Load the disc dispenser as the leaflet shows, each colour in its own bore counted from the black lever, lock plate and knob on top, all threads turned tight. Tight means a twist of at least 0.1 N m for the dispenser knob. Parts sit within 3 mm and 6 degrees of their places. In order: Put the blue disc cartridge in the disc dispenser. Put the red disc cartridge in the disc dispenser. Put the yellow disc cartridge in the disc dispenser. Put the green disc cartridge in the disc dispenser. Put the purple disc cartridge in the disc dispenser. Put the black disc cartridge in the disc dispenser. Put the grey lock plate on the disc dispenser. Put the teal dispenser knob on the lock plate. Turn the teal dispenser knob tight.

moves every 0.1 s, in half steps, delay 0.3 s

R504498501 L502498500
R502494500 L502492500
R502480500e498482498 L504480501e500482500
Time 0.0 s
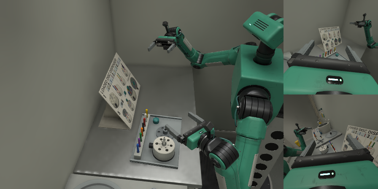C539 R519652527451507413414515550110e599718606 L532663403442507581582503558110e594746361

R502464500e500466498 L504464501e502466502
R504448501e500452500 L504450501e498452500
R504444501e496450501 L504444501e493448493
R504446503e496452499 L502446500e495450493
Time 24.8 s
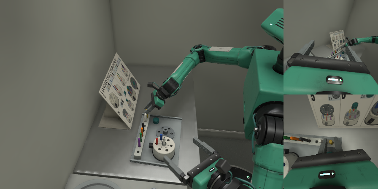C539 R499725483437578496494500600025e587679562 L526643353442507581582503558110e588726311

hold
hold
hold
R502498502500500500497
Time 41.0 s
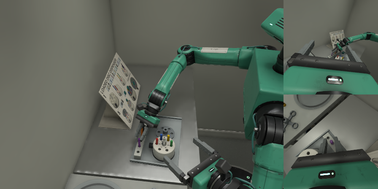C539 R490722429456574450425500566025e562666536 L526643353442507581582503558110e589726311

R502504500
R502500500
hold
R502498500500500500484
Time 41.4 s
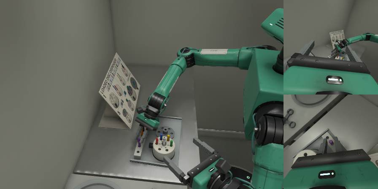C539 R490725429456574450425500566025e562669535 L526643353442507581582503557110e589726311

hold
hold
hold
hold
R504498501500500500497
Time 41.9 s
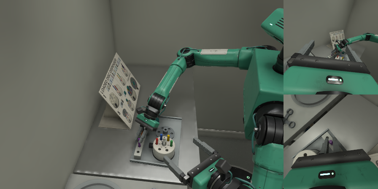C539 R490726429456575450425500566011e562669535 L526643353442507581582503558110e589726311

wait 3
R502486502
R502472502
R502448500
R504426501
R511408498e494448507
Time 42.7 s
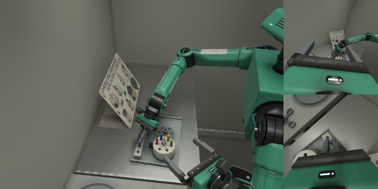C539 R490725429456575450425500566011e562669535 L526643353442507581582503558110e589726311

R524408493e495446505
R551428480e498458508
R576456469
R590482461
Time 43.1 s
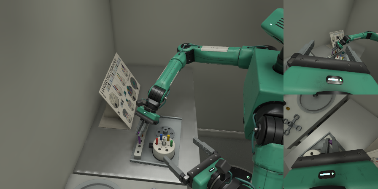C539 R490711429456575450425500566011e561661536 L526643353442507582582503557110e589726311

R590494461
R574512470
R551522480
R529524490e498512491
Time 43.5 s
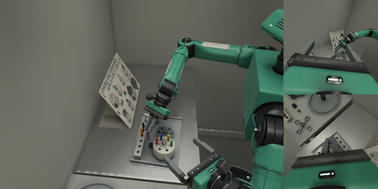C539 R504701423456575450425500566011e561655537 L526643353442507582582503557110e588726311

R515520495
R506512499
R504508501
hold
